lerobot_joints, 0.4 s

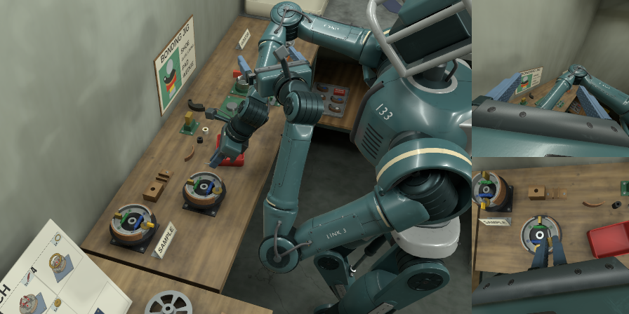R joints 97 23 -112 106 -120 67 91, 505 -57 952, 48 1 -87, 4 -100 1, 10. L joints 54 11 -28 133 -126 72 19, 376 -55 1298, 40 -91 -7, -92 -40 2, 110. Torso joints 437. Base. Camera 337 873 1888, 8 -71 -70, -99 -12 0
{"right_j1.pos": 96.5, "right_j2.pos": 23.2, "right_j3.pos": -112.1, "right_j4.pos": 105.7, "right_j5.pos": -120.4, "right_j6.pos": 67.4, "right_j7.pos": 90.7, "right_grip.pos": 9, "left_j1.pos": 54.3, "left_j2.pos": 10.6, "left_j3.pos": -27.8, "left_j4.pos": 133.2, "left_j5.pos": -125.7, "left_j6.pos": 71.9, "left_j7.pos": 19.2, "left_grip.pos": 100, "t1.pos": 437.3, "forward.pos": 0.0, "left.pos": 0.0, "turn_left.pos": 0.0}

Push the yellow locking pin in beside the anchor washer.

{"right_j1.pos": 89.9, "right_j2.pos": 11.2, "right_j3.pos": -112.7, "right_j4.pos": 104.6, "right_j5.pos": -125.0, "right_j6.pos": 77.7, "right_j7.pos": 112.8, "right_grip.pos": 0, "left_j1.pos": 54.0, "left_j2.pos": 10.6, "left_j3.pos": -28.0, "left_j4.pos": 133.3, "left_j5.pos": -125.9, "left_j6.pos": 71.8, "left_j7.pos": 19.1, "left_grip.pos": 100, "t1.pos": 439.0, "forward.pos": 0.1, "left.pos": -0.1, "turn_left.pos": 0.0}
